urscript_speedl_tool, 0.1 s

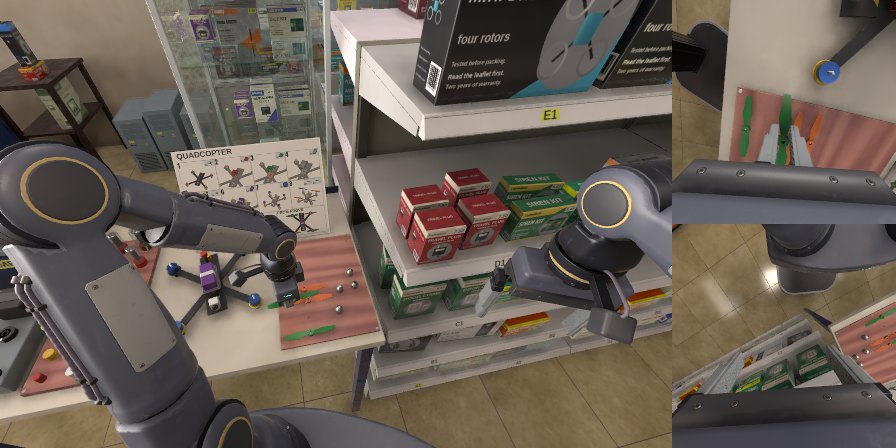R 275 397 199, 0 100 0, -97 0 23, 110. L -116 629 361, 0 100 1, -34 0 94, 14. Base. Camera 701, 0 72 70, 100 0 0

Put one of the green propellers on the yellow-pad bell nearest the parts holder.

speedl(in_tool([0.000, 0.000, 0.000, 0.00, 0.00, 0.00]), a=5) # right
rq_move(0) # right
speedl(in_tool([0.152, 0.096, -0.051, -0.02, 0.04, -0.07]), a=5) # left
rq_move(226) # left
set_base([0.000, 0.000, 0.00])
